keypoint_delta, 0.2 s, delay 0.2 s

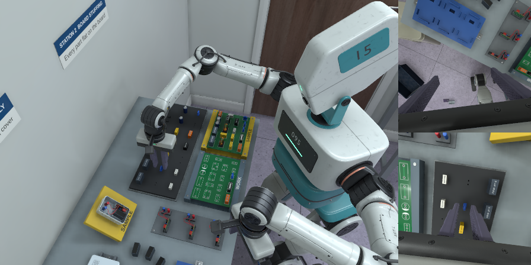R -144 997 709, 0 100 1, -97 0 26, 28. L 121 850 319, 0 100 0, -34 0 94, 128. Base. Camera 1040, 0 75 66, 100 0 0

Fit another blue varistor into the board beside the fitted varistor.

R500511499499501500499500500 L500500500 B500500500
